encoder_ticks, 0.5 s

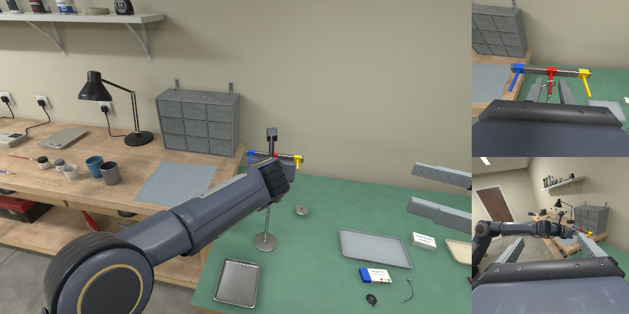R joints 30 -35 -46 100 55 104 89, 162 -412 567, 89 45 -7, 44 -89 -11, 110. L joints -52 65 20 54 101 -37 61, 498 -399 401, 69 -57 -45, -64 -77 -1, 33. Torso joints 569. Camera 50 -44 802, 73 -39 -56, -47 -89 0
2390,1655,1524,3189,2676,3226,3066,110,1455,2784,2275,2658,3194,1631,2746,33,569

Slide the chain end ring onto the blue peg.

2390,1656,1524,3188,2676,3227,3065,110,1456,2784,2276,2657,3195,1632,2747,22,569
